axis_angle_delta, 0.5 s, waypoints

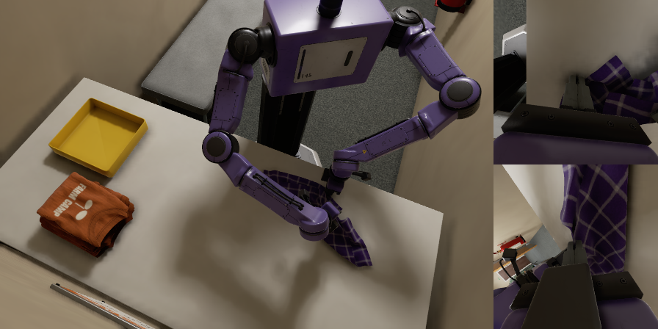R 489 -39 69, -33 55 -77, 34 -69 -64, 3. L 387 4 14, 0 -1 -100, 87 -50 1, 4. Base. Camera 812 -414 1093, -47 12 -87, 21 98 2

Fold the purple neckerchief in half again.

right position: 0.7 -1.3 0.3; rotation: -0.07 1.00 -0.05 0.1; gripper: 0.6
left position: 0.0 0.0 -0.4; rotation: 0.29 0.96 -0.01 0.3; gripper: 0.7
base: 0.0 0.0 0.0
